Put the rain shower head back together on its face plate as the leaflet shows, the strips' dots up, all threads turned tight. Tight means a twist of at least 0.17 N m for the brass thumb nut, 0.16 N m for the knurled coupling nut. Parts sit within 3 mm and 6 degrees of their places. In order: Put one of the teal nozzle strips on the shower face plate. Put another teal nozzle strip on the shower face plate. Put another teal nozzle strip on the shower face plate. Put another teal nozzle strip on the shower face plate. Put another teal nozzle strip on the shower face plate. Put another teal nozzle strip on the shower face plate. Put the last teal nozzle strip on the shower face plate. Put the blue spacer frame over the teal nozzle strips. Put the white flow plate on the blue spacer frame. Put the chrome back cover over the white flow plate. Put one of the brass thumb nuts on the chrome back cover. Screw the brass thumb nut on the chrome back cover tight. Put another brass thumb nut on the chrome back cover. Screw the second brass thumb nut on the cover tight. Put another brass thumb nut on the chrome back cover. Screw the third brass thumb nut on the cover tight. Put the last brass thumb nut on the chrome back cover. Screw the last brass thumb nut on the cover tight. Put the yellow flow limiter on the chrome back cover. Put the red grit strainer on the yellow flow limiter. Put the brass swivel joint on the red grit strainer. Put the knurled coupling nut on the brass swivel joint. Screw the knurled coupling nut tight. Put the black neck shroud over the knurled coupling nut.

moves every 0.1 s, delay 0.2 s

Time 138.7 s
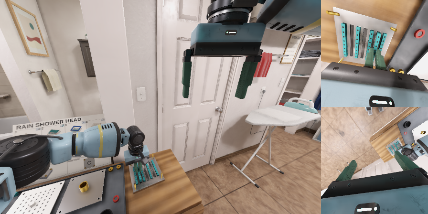C522 R530515309500600500400500504110e588496272 L473625348500600500408500462008e415552300

L500505500
hold
L500501500
hold
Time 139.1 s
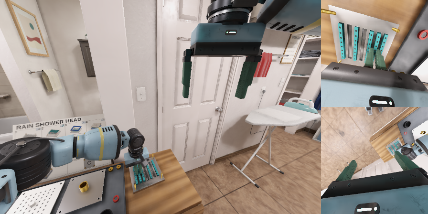C522 R530515309500600500400500504110e588496272 L473627348500600501408501461008e415554300

hold
L500500500500500500510
L500500500500500500506
hold
hold
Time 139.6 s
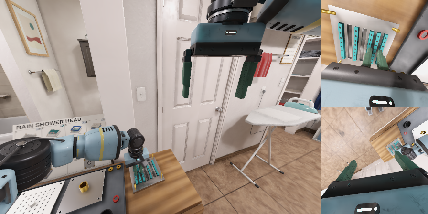C522 R530515309500600500400500504110e588496272 L473628348500600501408501461016e415554300

hold
hold
L500490500
L497480499500500500509
L483475495e481483494
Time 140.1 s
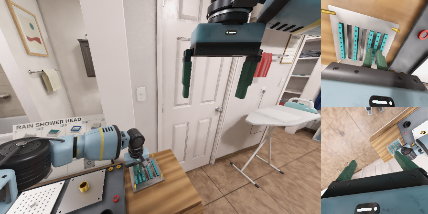C522 R530515309500600500400500504110e588496272 L473628348500600501408501461014e415554300

L467477490499499500500e469482489
L452485486499498500500e457488482
L443495483500498500500e451495476
L439500482500498500500e450498471
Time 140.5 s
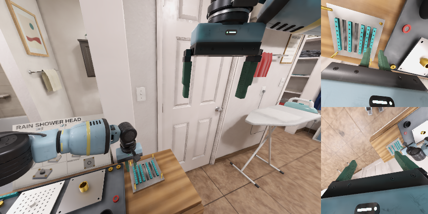C522 R530515309500600500400500504110e587496272 L463617345500600501408500461023e407548297

L438499482499498500500e453498468
L438500481499498500500e457500466
L439499481499498500500e460501463
L439498482500498501500e465501463
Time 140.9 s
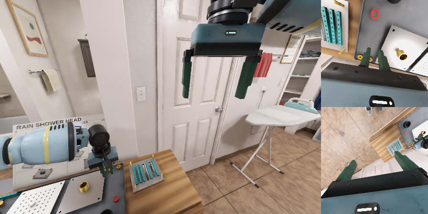C522 R530515309500600500400500504110e588496272 L436617338500600500409501458023e386546285

L439500482500498501500e468502461
L439500482499498500500
L439499482499498500500
L438501481499497501500
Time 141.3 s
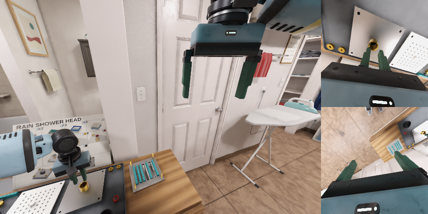C522 R530515309500600500400500504110e588497272 L410616330500600501411501455023e370547268

L439500482
L439499482500498500500
L439499482500498500500
L438500482500498501500
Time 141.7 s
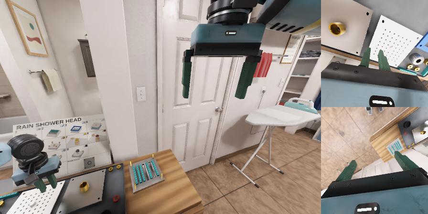C522 R530515309500600500400500504110e588496272 L383616322500600500412500452023e360550251

L438500481500498501500
L439499481500498501500
L439499482499498501500
L439500482499498500500
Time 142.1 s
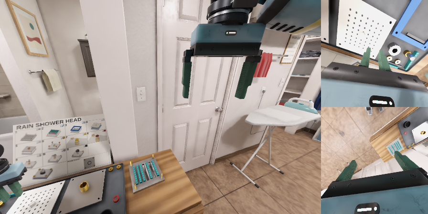C522 R530515309500600500400500504110e588496272 L356616315500600500414500450023e356552239

L440500482500498500500
L446499484500498501500
L454500486500498501500
L466501491
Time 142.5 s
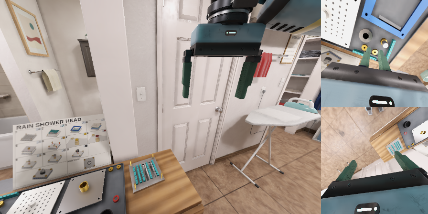C522 R530515309500600500400500504110e588496272 L330616307501600500415501447023e355552234

L477503494500499501500
L488504497
L495504499
L498503500
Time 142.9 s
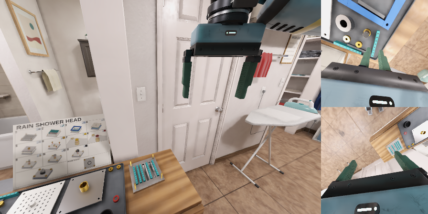C522 R530515309500600500400500504110e588496272 L316617303500600500416500446023e355553237

hold
hold
hold
L502508500
L503516500
